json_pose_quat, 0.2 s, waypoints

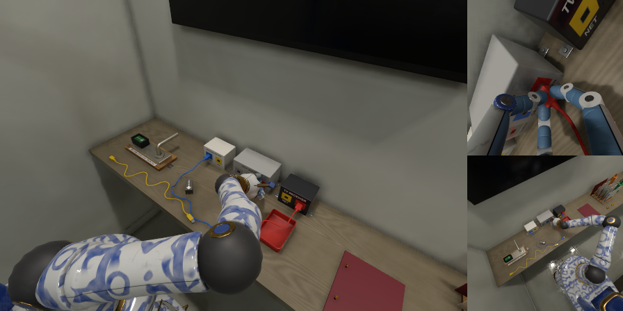R 651 -84 54, 76 -1 -65, -65 0 -76, 9, tips 0 -5 143, 14 7 146, -15 7 145. Base. Camera 127 -352 705, 61 46 -65, 62 -79 2
{"arm": {"position": [0.651, -0.084, 0.054], "rotation": [0.292, -0.643, 0.643, -0.296], "gripper": 0.009, "thumb": [0.000, -0.005, 0.143], "index": [0.014, 0.007, 0.146], "middle": [-0.015, 0.007, 0.145]}, "base": [0.000, 0.000, 0.000]}

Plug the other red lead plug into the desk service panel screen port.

{"arm": {"position": [0.657, -0.084, 0.049], "rotation": [0.291, -0.645, 0.642, -0.297], "gripper": 0.012, "thumb": [0.000, -0.005, 0.144], "index": [-0.018, -0.001, 0.124], "middle": [0.018, -0.001, 0.124]}}
